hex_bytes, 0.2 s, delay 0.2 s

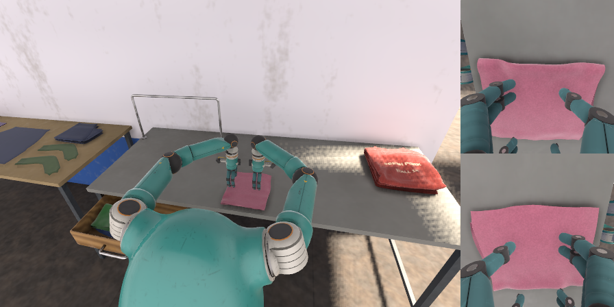R 96 813 949, 0 100 0, -24 0 -97, 69, tips 0 -44 145, 12 42 146, -12 42 146. L -30 816 980, 0 100 0, 23 0 97, 69, tips 0 44 145, 12 -42 146, -12 -42 146. Base. Camera 1683, -3 55 83, 100 6 0

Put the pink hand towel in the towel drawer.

7FB8028B17FD8027E273F80080080080080080080080080080C8058B7800800800726800800800800800800800800800800800800
